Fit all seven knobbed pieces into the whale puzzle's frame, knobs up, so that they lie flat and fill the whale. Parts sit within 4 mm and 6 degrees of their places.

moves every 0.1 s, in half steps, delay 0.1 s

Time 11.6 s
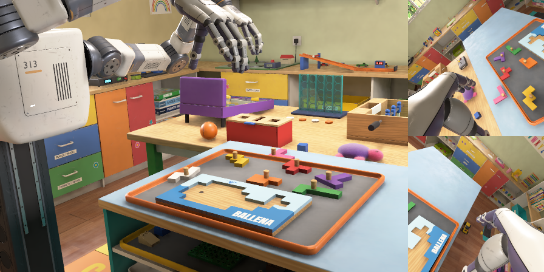C515 R505522464500600500580500439096t515488623i521606624m504606625r487607622l472604602e414499442 L524526591500600500420500560096t515512623i521394624m504394625r487393622l472396602e469533655

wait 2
Li501500500r500511501l500502501
Li502500500m501500500r500542494l502524507
Li502500500m502500500r502563467l506554496
Lr503549448l507560468
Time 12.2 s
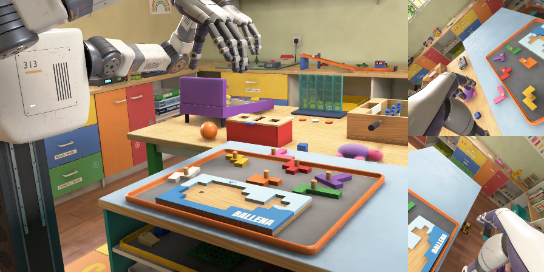C515 R505522464500600500580500439096t515488623i521606624m504606625r487607622l472604602e414499442 L524526592500600500420500560096t515512623i523395624m505394625r488440612l474426609e469533655

Lr502521458l505536455
Ll501510466
hold
Lt500499500i500501500m500501500r500499495l500499495
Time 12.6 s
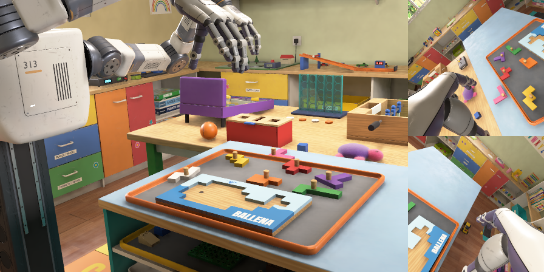C515 R505522464500600500580500439096t515488623i521606624m504606625r487607622l472604602e414499442 L524526592500600500420500560096t515512623i523394624m506394625r490461570l478462563e469533655

R495500494 L500510500t500488501i500515501m500512500r500499496l501499497
R486500485 L500526503t500488501
R471500469 L501550506t500486501i501512500m500512500
R455500456 L501572506500502500500t500487500i501511500m500512500
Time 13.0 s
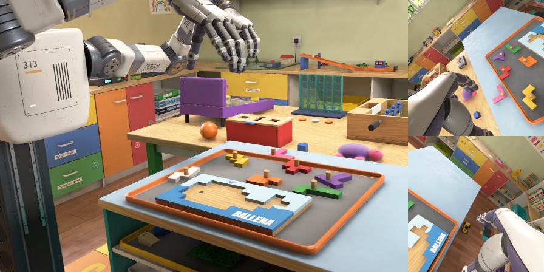C515 R503522462500600500580500439096t515488623i521606624m504606625r487607622l472604602e413499441 L525530592500600500420500560079t515501624i523409625m506405625r490460566l479461560e469535655

R443500442 L503592502500504500500t500487500i500512500m500512500
R436500432 L507604497500506500500t500487500i500512500m500512500
R432500427 L511610491500508500500t500489500i500512500m501512500e460538511
R431500428 L517608483500514500500t500490500i500512500m501512500e467524511
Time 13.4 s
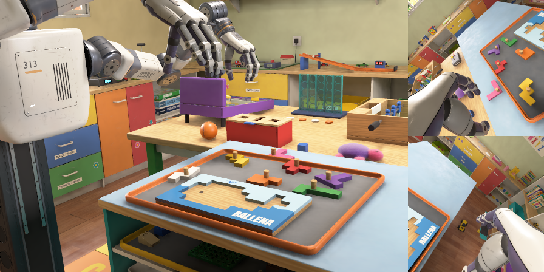C515 R490522448500600500580500439096t515488623i521606624m504606625r487607622l472604602e399501428 L526552592500600500423500564044t515483625i524425625m506422625r490460566l479461560e460546658

R435500433 L524606470500520500500t500491500i500505500m500512500e487506505
R443500442 L531598456498524499500t500492500i500505500m500505500
R458500455 L539586439498530499500t500497500m500505500
R474500471 L544572428500536500500i500501500m500501500
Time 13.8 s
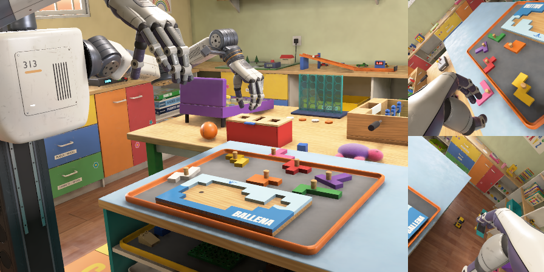C515 R479522437500600500579500439096t515488623i521606624m504606625r487607622l472604602e389503421 L531570585500600500432500574026t515474625i524433626m506432625r490460566l479461560e459546658

R487500483 L549560417500540500500t500496499i499503499m500504499r500500499l500500499
L553550412498542499500t500499500i500501500m500501500r500500499l500500499
L555540409498542499500t500496499i500503499m500502499r500500499e601366425
L558532409500542497500t500495499i500503500m500503499r500500497l500500497
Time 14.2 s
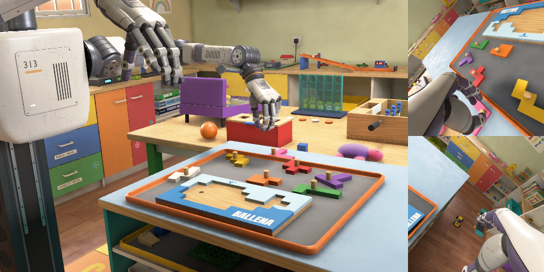C515 R476522434500600500580500439096t515488623i521606624m504606625r487607622l472604602e385504419 L542583566499600500459499591021t515472624i524435625m506435625r490460565l479461559e479522648

R498500499 L557528403500544497500t500500501i500499500m500499500r500500501l500500501
L557524400498544499500t500502501e587454368
L553522402498540499500m500498501e573480370
L543522415498536499500e558482372
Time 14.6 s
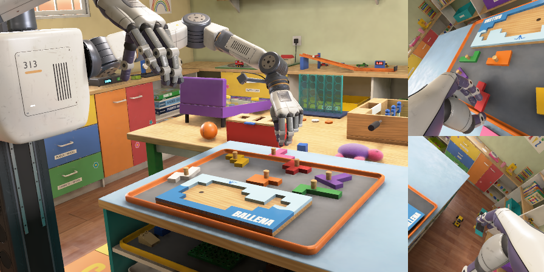C515 R476522434500600500580500439096t515488623i521606624m504606625r487607622l472604602e384504419 L551588550499600501484499599021t515471625i524435625m507435625r490460566l479461560e493511629

L530516438498528499500e538478392
L519506460498518499500e523480420
L510502480498508499500e509486457
hold
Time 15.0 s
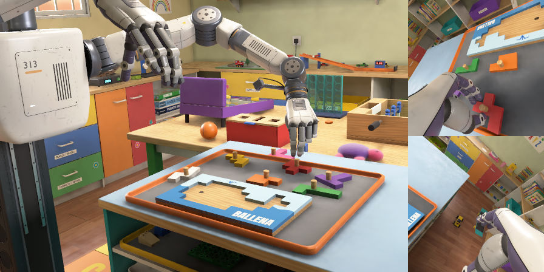C515 R476522434500600500580500439096t515488623i521606624m504606625r487607622l472604602e384504419 L557591538500600500501500600022t515472625i524434625m507435625r490460566l478461560e502507607

hold
L500500500
hold
L501494498
L501476498
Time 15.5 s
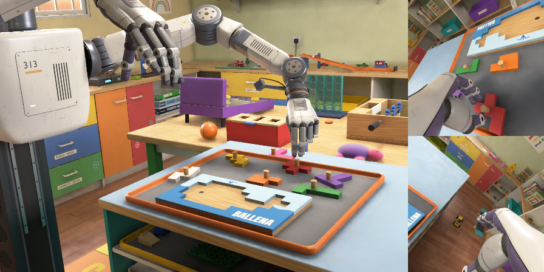C515 R476522434500600500580500439096t515488623i521606624m504606625r487607622l472604602e384504419 L557591538500600500502500600022t515472625i524434625m507435625r490460566l478461560e502507605

L500450500e493486517
L500418500e486478527
L500400500e484472526
L500414500
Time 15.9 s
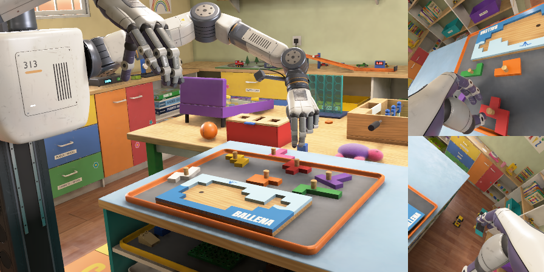C515 R476522434500600500580500439096t515488623i521606624m504606625r487607622l472604602e384504419 L558579538500600500502500600022t515472625i524434625m507435625r490460566l478461560e500502609

R500500500 L500444500
L500478500
hold
L500500500
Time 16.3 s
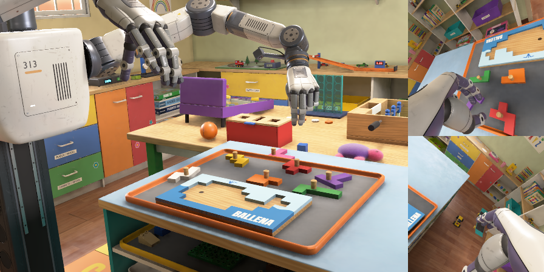C515 R476522434500600500580500439096t515488623i521606624m504606625r487607622l472604602e384504419 L558569538500600500502500600022t515472625i524434625m507435625r490460566l478461560e499500609

hold
hold
L502500501
L503498507500498500500
L505492513500496500500
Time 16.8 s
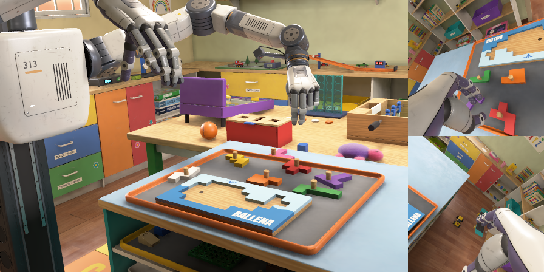C515 R476522434500600500580500439096t515488623i521606624m504606625r487607622l472604602e384504419 L558569538500600500501500600022t515472625i524434625m507435625r490460566l478461560e499500610

L506484522499492502500
L508478530498490503500
L511472540498486503500
L512468548498484503500e485490531
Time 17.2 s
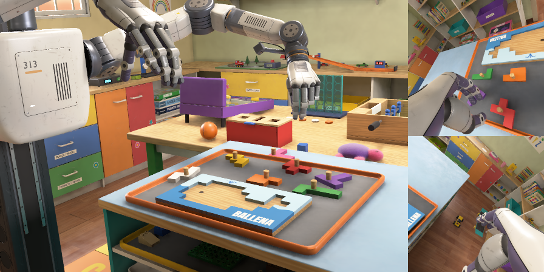C515 R476522434500600500580500439096t515488623i521606624m504606625r487607622l472604602e384504419 L559565544498600499495501600022t515472625i524434625m507435625r490460566l478461560e497499614

L511464557495480504500e479486539
L509464563494480505500
L507464569493476507500
L505464572492474511500
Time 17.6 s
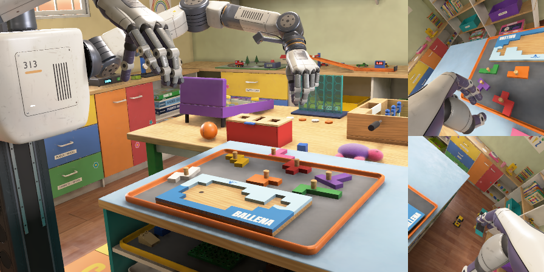C515 R476522434500600500580500439096t515488623i521606624m504606625r487607622l472604602e384504419 L561558554496600495482504598022t515472625i524434625m507435625r490460566l478461560e494497620

L500466576491474513500e470502552
L497470576487472515500e466506554
L492474573484472516500e466518557
L489482571483474517500e466528557
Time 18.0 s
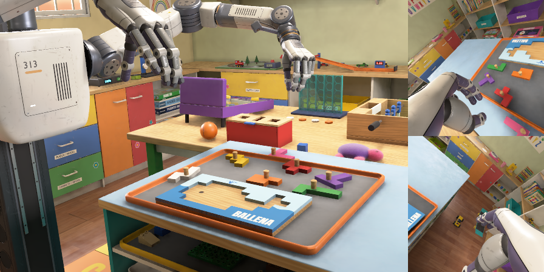C515 R476522434500600500580500439096t515488623i521606624m504606625r487607622l472604602e384504419 L560551571488598484461510591022t515472625i524434625m507435625r490460566l478461560e486499635

L486490564480474520500e469538554
L486498557478476521500e469546549
L488506548474478519500e472558546
L493514537472484515500
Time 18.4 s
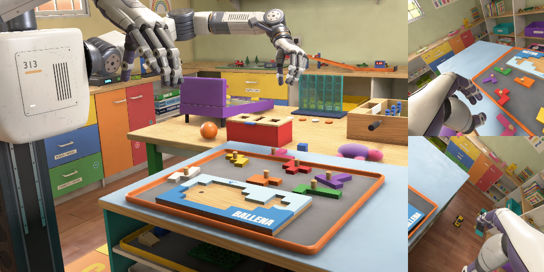C515 R476522434500600500580500439096t515488623i521606624m504606625r487607622l472604602e384504419 L558549581480593468446516582022t515472625i524434625m507435625r490460566l478461560e481506643

L497524525473488510500
L501534513477492505500
Re501500498 L501544498483498500500e494588508
L500552486488504496500e500586497
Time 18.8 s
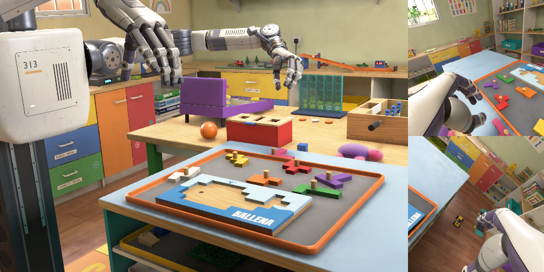C515 R476522434500600500580500439096t515488623i521606624m504606625r487607622l472604602e384504419 L557556585478584450438528573022t515472625i524434625m507435625r490460566l478461560e477525650

L499556470496510495500e513580482
L499556460503514492500e517562476
L495556452509518491500e522552469
L492550445511522491500e528540464
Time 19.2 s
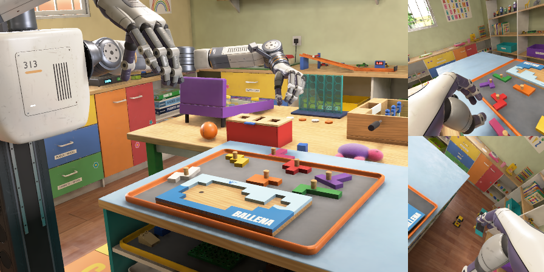C515 R476522434500600500580500439096t515488623i521606624m504606625r487607622l472604602e384504419 L557566579478584451445531577022t515472625i524434625m507435625r490460566l478461560e479537647

L493540441514524490500e529534459
L495532438515524489500e533530454
L495526435515524489500e534522453
L497518432517524487500e535512451
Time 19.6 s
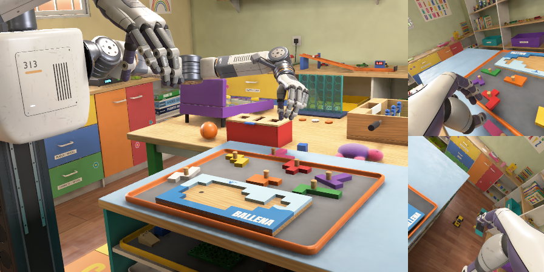C515 R476522434500600500580500439096t515488623i521606624m504606625r487607622l472604602e384504419 L556575565476591465463525589022t515472625i524434625m507435625r490460566l478461560e486545636

L498508434518524486500e533506450
L499500436516522484500e532500452
L500496438516522484500e528496454
L501492444516520484500e527492455
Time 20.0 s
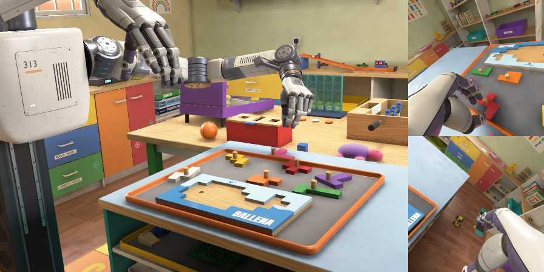C515 R476522434500600500580500439096t515488623i521606624m504606625r487607622l472604602e384504419 L555576554481596478478518596022t515472625i524434625m507435625r490460566l478461560e492546628

L503486451514518483500e528486458
L503484455514516483500e522488462
L504482461513516485500e521484464
L503482465512512487500e518484468
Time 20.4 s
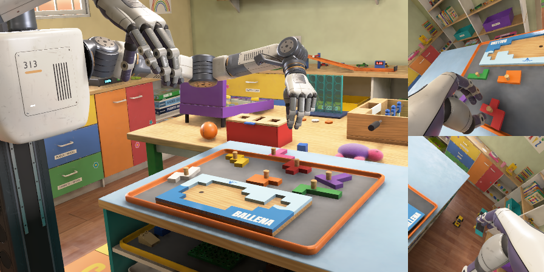C515 R476522434500600500580500439096t515488623i521606624m504606625r487607622l472604602e384504419 L556573544491599491494508599022t515472625i524434625m507435625r490460566l478461560e498543618

L504482471511510488500e514484473
L503484475508508489500e511490478
L504488481507508490500e510486483
L502490487505506493500e507490487
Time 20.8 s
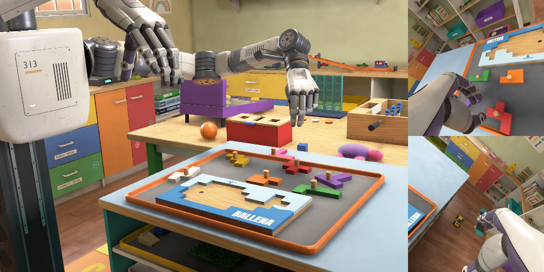C515 R476522434500600500580500439096t515488623i521606624m504606625r487607622l472604602e384504419 L557570539498600498501502600022t515472625i524434625m507435625r490460566l478461560e500540613

L500494493
L500496497501500498500
hold
hold
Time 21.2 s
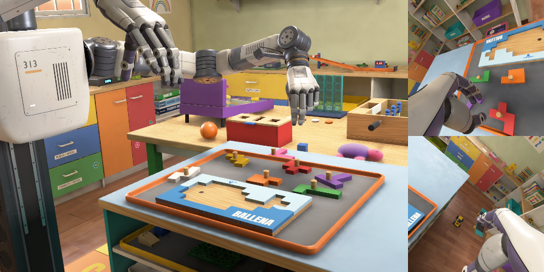C515 R476522434500600500580500439096t515488623i521606624m504606625r487607622l472604602e384504419 L558569538500600500502500600022t515472625i524434625m507435625r490460566l478461560e501539612

hold
L500514500
L500532500
L500556500
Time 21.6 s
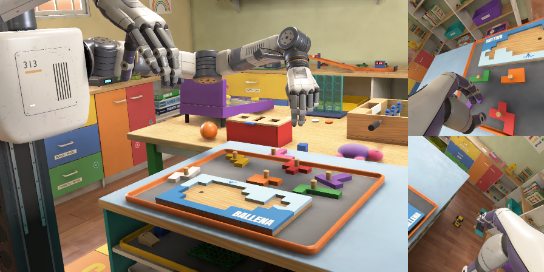C515 R476522434500600500580500439096t515488623i521606624m504606625r487607622l472604602e384504419 L557572538500600500502500600022t515472625i524434625m507435625r490460566l478461560e500541613

L503574500
L500582500
L500576500500502500500
L500554500
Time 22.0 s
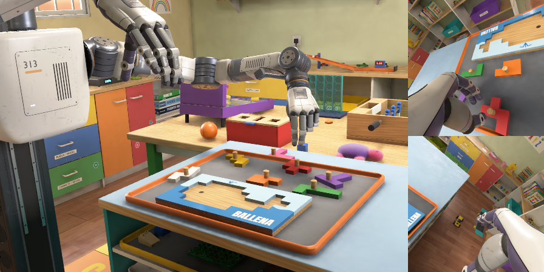C515 R476522434500600500580500439096t515488623i521606624m504606625r487607622l472604602e384504419 L558587538500600500502500600022t515472625i524434625m507435625r490460566l478461560e499546613

L500534500
L500516500
hold
hold
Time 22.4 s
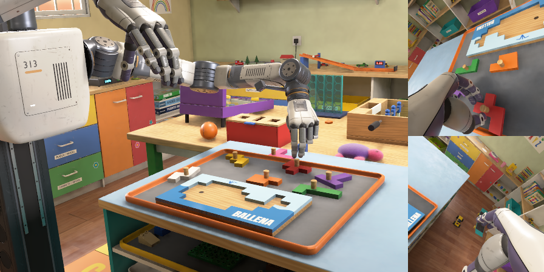C515 R476522434500600500580500439096t515488623i521606624m504606625r487607622l472604602e384504419 L558591538500600500503500600022t515472625i524434625m507435625r490460566l478461560e499548612

hold
L500510500
L500520500t500498500i500503500m500503500
L500528500t500494499i500501500m500502499r500500499l500500499
L501528498t500494500i500503500m500505500r500500499
L500522500t500495500i500504500m500505500r500499500
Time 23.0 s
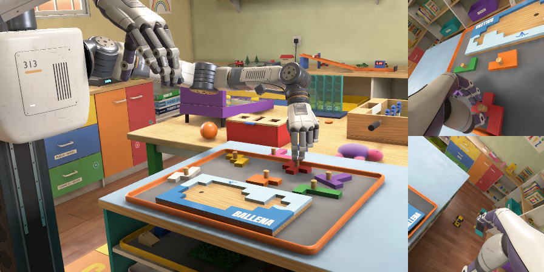C515 R476522434500600500580500439096t515488623i521606624m504606625r487607622l472604602e384504419 L558595538500600500503500600016t515468624i524436625m506437625r490460566l478461559e498550612

L500512500t500497500r500500501l501500500
L500506500t500496500i500504500m500505500
L500502500t500496500i500504500m500505500
Lt500501500i500504500m499500500
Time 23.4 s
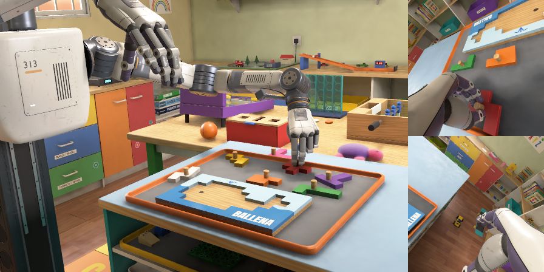C515 R476522434500600500580500439096t515488623i521606624m504606625r487607622l472604602e384504419 L558598538500600500503500600008t515464625i524441625m507442626r490460566l479461559e498551612

Lt500498499i500501500m500502499
Lt500493498i499501499m500504498r500500499
Lr500500497l500500498
Lm500503499
L500494500t500495499r500500497l500500497
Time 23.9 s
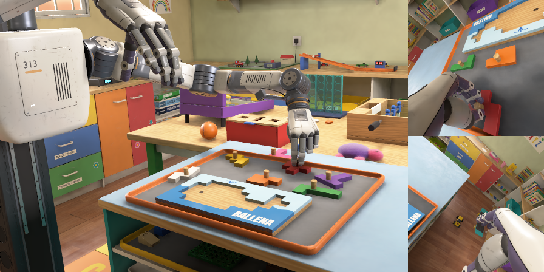C515 R476522434500600500580500439096t515488623i521606624m504606625r487607622l472604602e384504419 L558598538500600500503500600006t515463625i523441625m507443625r490460565l479461558e498551612

L500482500r500500497
L500462497500498500500i500503500l500499498e505478506
L497444493500494500500e506472509
L491440479500484500500r500499499e503478510
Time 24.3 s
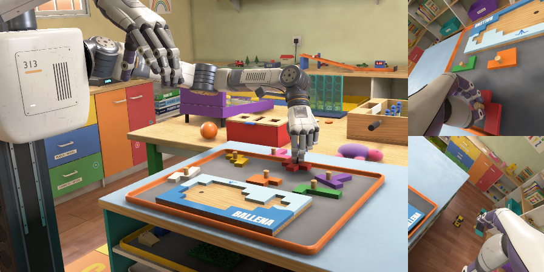C515 R476522434500600500580500439096t515488623i521606624m504606625r487607622l472604602e384504419 L558594538500600500502500600006t515463625i524441625m507443626r490460562l479461556e498549612

L482452460500468500500
L474470440500452500500
L465484418500436500500
L458494404500428500500t500494498i499502499r500499499
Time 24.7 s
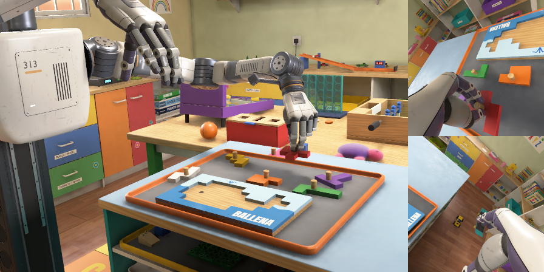C515 R476522434500600500580500439096t515488623i521606624m504606625r487607622l472604602e384504419 L554584528500600500476500597006t515463625i524442626m507443626r490459561l478460555e499545614

L456498397500422500500t500493498m499504499l500500499e511524447
L455498394500418500500i499503499r500499498e513534421
L456500393498414499500m500504498l500499498
L456500393500414500500
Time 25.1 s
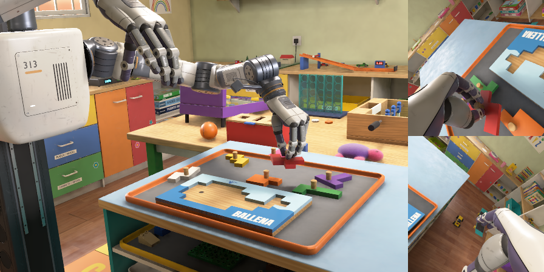C515 R476522434500600500580500439096t515488623i521606624m504606625r487607622l472604602e384504419 L546584510500600501435499576005t515463625i523442626m506443626r490458560l478460554e501549605

L455500394500416500500
L456500400500420500500e496504352
L463502414501430498500e489492364
L472506436503446500500e483492390
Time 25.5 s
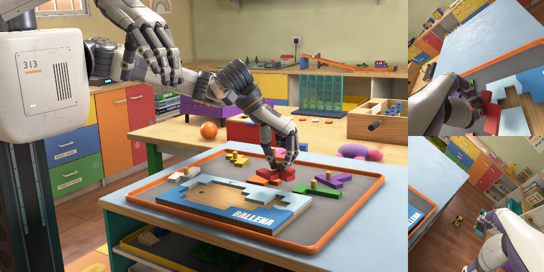C515 R476522434500600500580500439096t515488623i521606624m504606625r487607622l472604602e384504419 L536584487500600499402500521005t515463625i523442626m507444625r490458559l478459553e501552571

L480516456502462501500e481500420
L488526472500476500500
L495534487
L496534495500496500500
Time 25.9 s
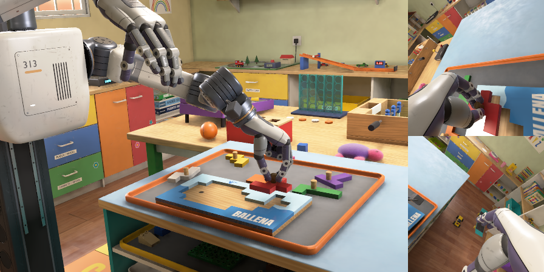C515 R476522434500600500580500439096t515488623i521606624m504606625r487607622l472604602e384504419 L533586479500600500400500498005t515463625i523442626m507444625r490458559l478459553e498552561

hold
L500506500
hold
hold
L498502499500504500500
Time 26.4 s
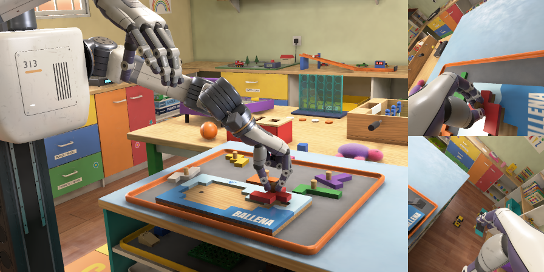C515 R476522434500600500580500439096t515488623i521606624m504606625r487607622l472604602e384504419 L532591478500600500400500496005t515463625i523442626m507444625r490458559l478459553e497554560

L497502498500508500500
L497506498
L498510499
L500514500
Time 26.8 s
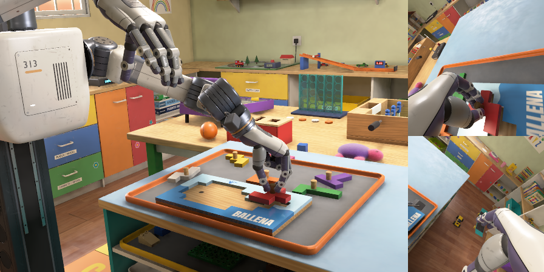C515 R476522434500600500580500439096t515488623i521606624m504606625r487607622l472604602e384504419 L532592478500600500400500500005t515463625i523442626m507444625r490458559l478459553e497555560

L500516500
hold
L500504500
hold
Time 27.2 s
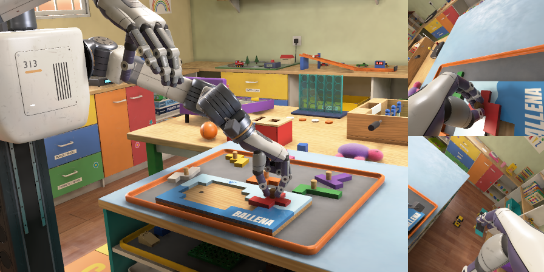C515 R476522434500600500580500439096t515488623i521606624m504606625r487607622l472604602e384504419 L532594478500600500400500500005t515463625i523442626m507444625r490458559l478459553e497556560

hold
L500502500
L502504501t499495499i500503499m500502500
L502506501t500498500i500501500m500501500
Lt500501500i500499500m500499500
L500502500t500503500i500496500m500497500
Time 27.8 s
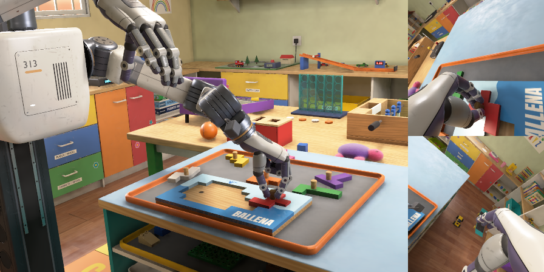C515 R476522434500600500580500439096t515488623i521606624m504606625r487607622l472604602e384504419 L532595478500600500400500500006t515464625i524442626m507443626r490458559l478459553e497556561

Lt500505500i500494500m500495500
Lt500508499i500493500m500492499r500500502l501501502
Lt500506499i500496500r500500503l501502503
Lt500503500i500499500m500497500r499499504l500501502
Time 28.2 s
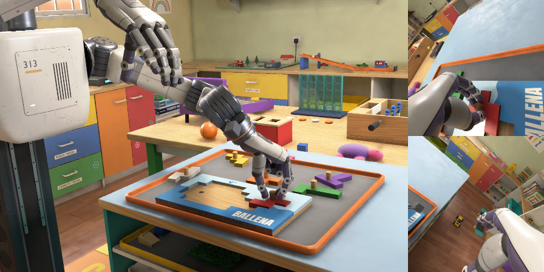C515 R476522434500600500580500439096t515488623i521606624m504606625r487607622l472604602e384504419 L532595478500600500400500500017t515469625i524436626m507438626r490458559l478459553e497556561

Lr500500502l500500502
L500494500r500500502l500500502
L500482500t500499500
L502472501r500500502l500500502
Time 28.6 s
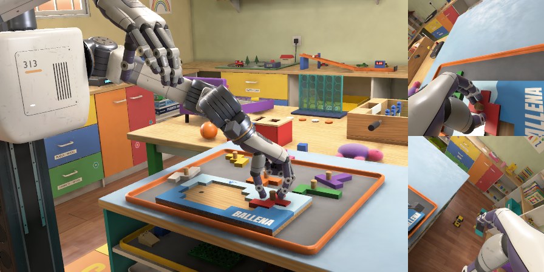C515 R476522434500600500580500439096t515488623i521606624m504606625r487607622l472604602e384504419 L532594478500600500400500500022t515472625i524435626m507435626r490458563l478460557e497556560

L505470503r500501501
L515472510r500501501l500500502
L529476521500502500500r500501501
L546482533500506500500
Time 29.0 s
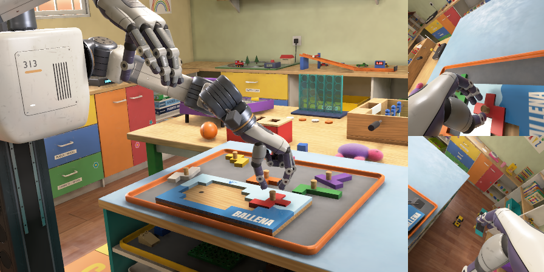C515 R476522434500600500580500439096t515488623i521606624m504606625r487607622l472604602e384504419 L533589479500600500400500500022t515472625i524435626m507435626r490459565l478460559e498554561

L562490544500508500500r500501501e518484540
L573496550500508500500e518482547
L578498553500508500500
L570500550500508500500
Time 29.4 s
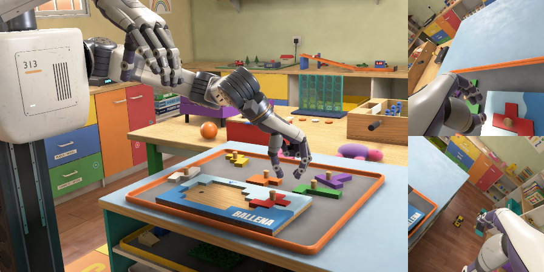C515 R476522434500600500580500439096t515488623i521606624m504606625r487607622l472604602e384504419 L545587487500600500400500504022t515472625i524435626m507435626r490460566l478461560e501551568

L560502543500506500500
L542506530500504500500
L529512521500504500500
L518520513
